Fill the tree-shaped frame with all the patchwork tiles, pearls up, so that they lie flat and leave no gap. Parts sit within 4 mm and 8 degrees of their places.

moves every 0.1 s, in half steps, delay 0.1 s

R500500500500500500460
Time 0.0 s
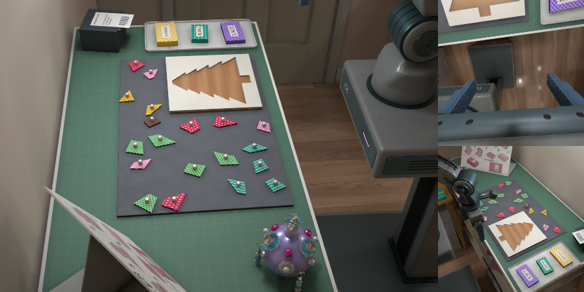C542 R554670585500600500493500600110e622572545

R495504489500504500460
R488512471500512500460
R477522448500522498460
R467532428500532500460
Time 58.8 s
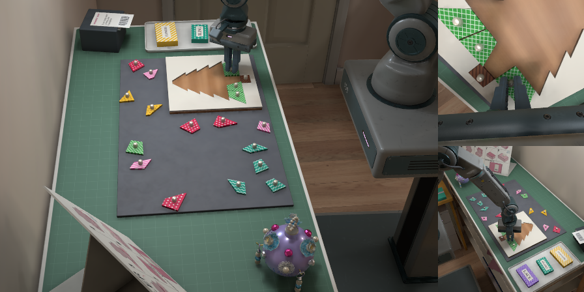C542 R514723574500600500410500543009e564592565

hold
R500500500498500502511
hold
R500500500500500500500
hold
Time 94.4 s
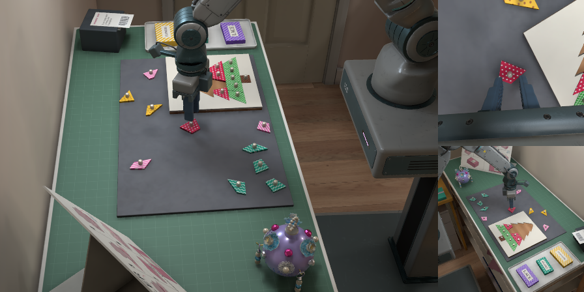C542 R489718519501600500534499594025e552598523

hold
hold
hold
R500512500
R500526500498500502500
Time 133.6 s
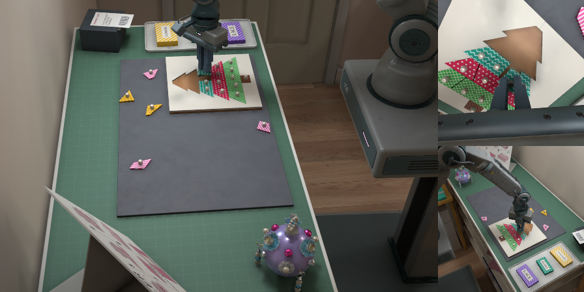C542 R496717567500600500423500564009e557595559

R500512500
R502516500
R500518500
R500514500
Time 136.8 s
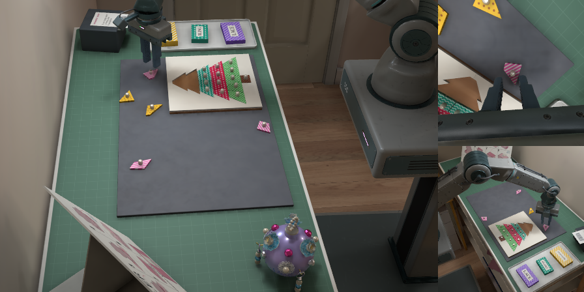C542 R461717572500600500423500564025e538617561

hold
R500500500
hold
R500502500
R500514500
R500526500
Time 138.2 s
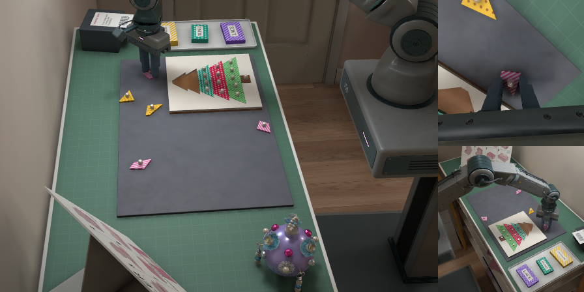C542 R461724572500600500423500564013e536621562

hold
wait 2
R502500500500500500497
hold
hold
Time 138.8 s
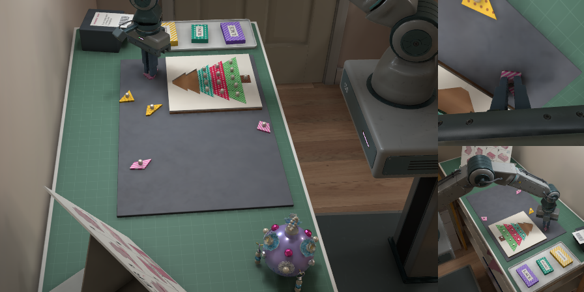C542 R461724572500600500423500564009e536621562

hold
R500490500
R500480500
R500470498500502500500
R502464498500506500500
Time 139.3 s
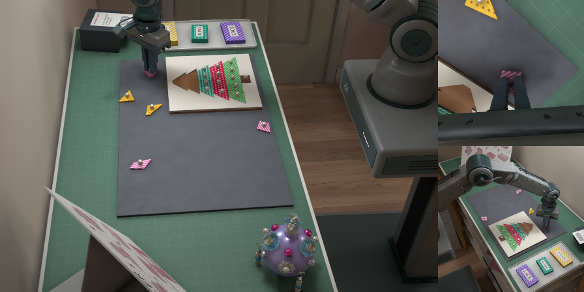C542 R461720572500600500424500565009e537619562

R507464495500516500500
R517470492500530500500
R527480487500550500500
R534488482502568500500
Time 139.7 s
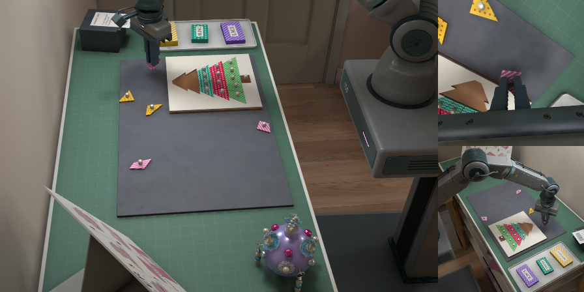C542 R464715570500600500440500580009e540613559

R541494477502582500500
R545498474500592500500
R547498474500596500500
R547498474500596502500
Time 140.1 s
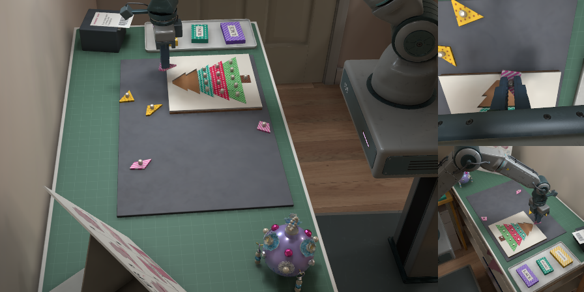C542 R473714564500600500501500600009e544605550

R549500474500594502500
R549500476500594500500
R545502476500590500500
R539506477500582500500
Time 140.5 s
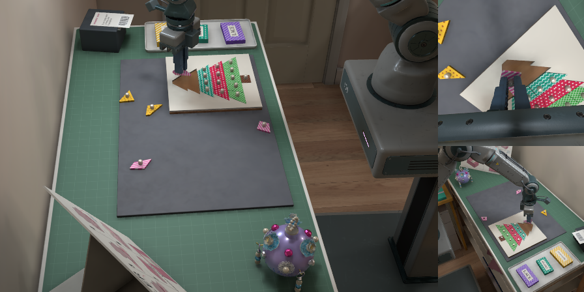C542 R485714558500600500570500571009e549599540

R532510482500566500500
R525514487500548500500
R515512492500530500500
R507510495500514500500
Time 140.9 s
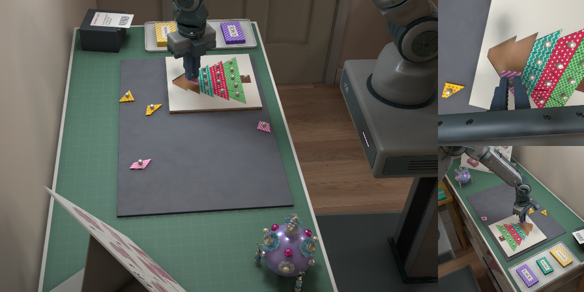C542 R489717555500600500589500546009e550598535

R502506500500506500500
hold
hold
hold
R500506500500498500500
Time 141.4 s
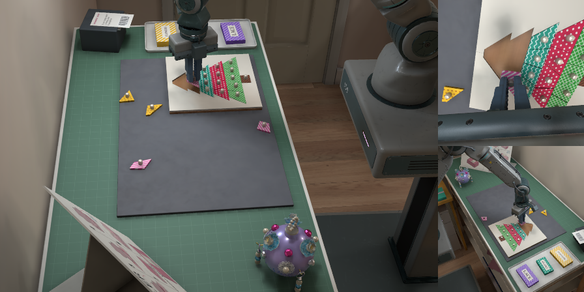C542 R489717555500600500590500544009e550598535

R500514500
R502518500500498500500
R502518502
R500514502
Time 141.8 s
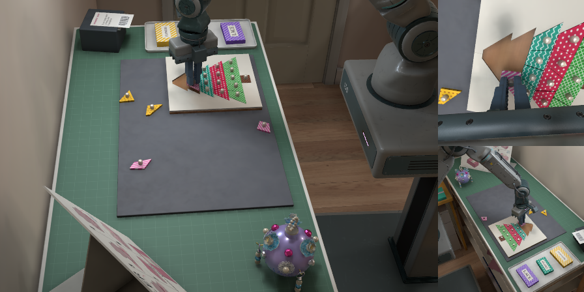C542 R490721556500600500589500545009e549600535

R500510500
R501508496
R503506496
R503502496
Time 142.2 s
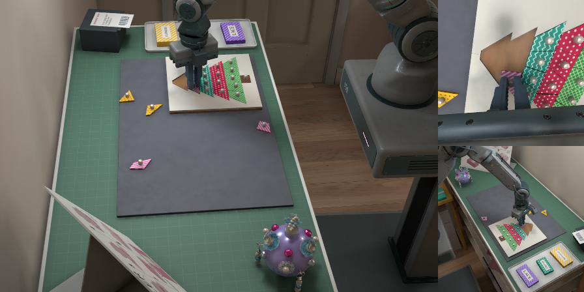C542 R490723555500600500589500545009e548600535

R502500498
hold
R500500500
R500500500500500500512
hold
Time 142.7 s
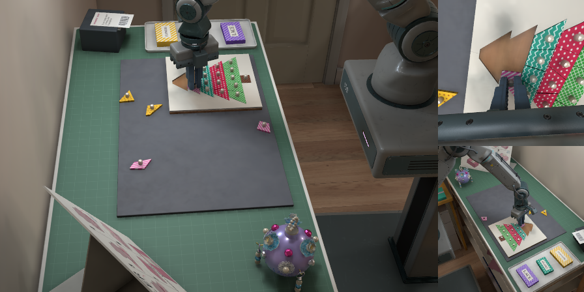C542 R490723555500600500589500545011e548600535

hold
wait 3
R500492500
R500484500
R500476498
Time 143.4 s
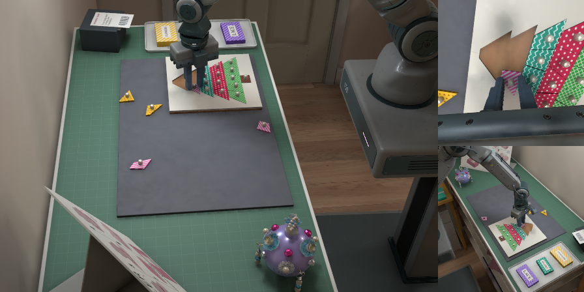C542 R490722555500600500589500545021e549599535

R497472492500498498505
R491474479500496498500
R485478462500494500500
R476484438500492500500
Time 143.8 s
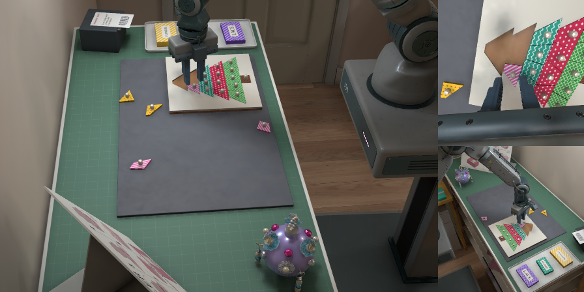C542 R488716550500600500588500547026e551598532

R468490419500488500500
R461498400500486500500
R458500390500484500500
R455500385500484500500
